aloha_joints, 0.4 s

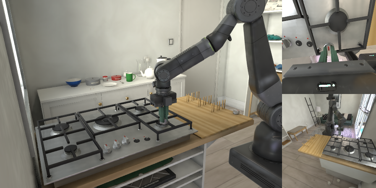R joints -62 30 91 0 59 60, 332 370 126, 0 -1 -100, 3 -100 1, 11. Torso joints 459. Base. Camera -428 799 519, 88 -37 -30, -40 -92 -4
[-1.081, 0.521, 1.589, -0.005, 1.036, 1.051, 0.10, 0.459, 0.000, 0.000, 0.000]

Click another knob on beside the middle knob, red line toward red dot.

[-1.160, 0.677, 1.332, 0.003, 1.131, 1.085, 0.00, 0.459, 0.000, 0.000, 0.000]
